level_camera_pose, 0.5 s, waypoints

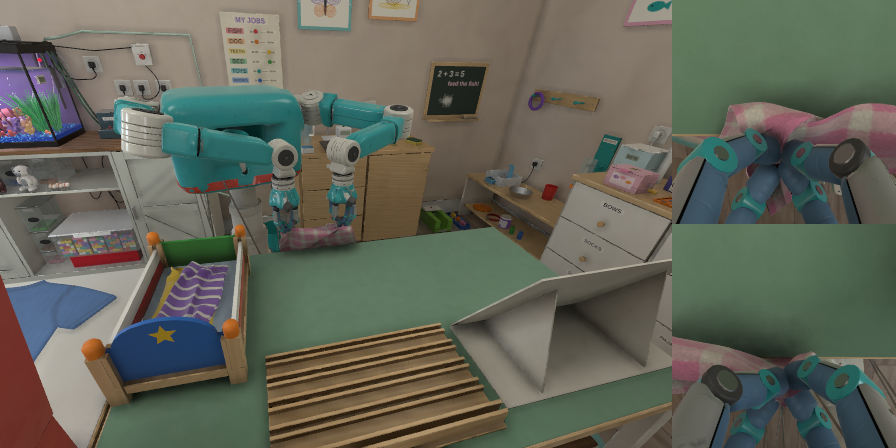R -130 448 752, 1 100 -2, -86 2 51, 0, tips 0 -5 121, 8 0 123, 0 9 123, -13 0 121. L 28 449 791, 1 100 -3, -52 -3 -86, 6, tips 0 7 122, 10 0 122, 0 -13 122, -5 0 122. Base. Camera 546, 1 50 87, 100 -3 0
R467612438501600498414502551000t500500500i500500500m500500500r500500500 L507612448501600497448497414006t500500500i500500500m500500500r500500500 B500500500

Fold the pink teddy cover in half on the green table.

R470612427501600494414504551000t500513491i477500484m500476483r521500488 L510613437502600494448495415000t500486492i478500485m500521487r522500484
